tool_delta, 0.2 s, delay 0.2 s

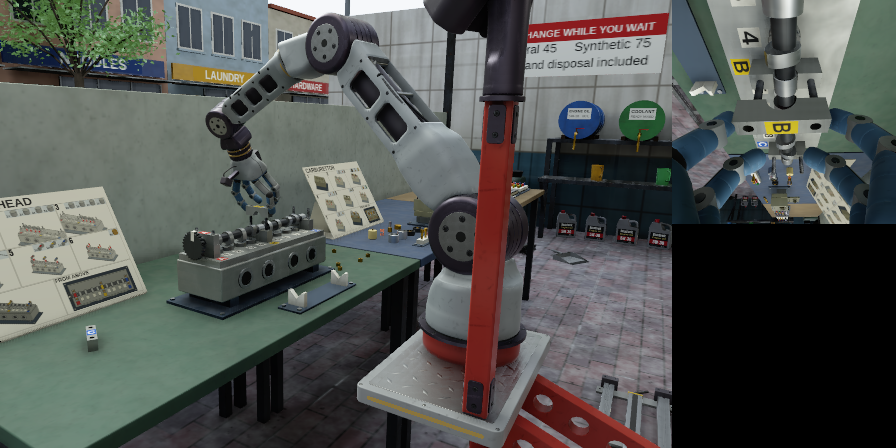R -194 217 1312, 26 88 40, -84 1 54, 71, tips 18 -45 146, 18 42 147, -18 25 145, -18 -25 145. Base. Camera 441, 0 20 98, 100 -2 0

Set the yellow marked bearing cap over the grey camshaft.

R500503503500500501485t500509499i500487499m500500500r500500500 B500500500
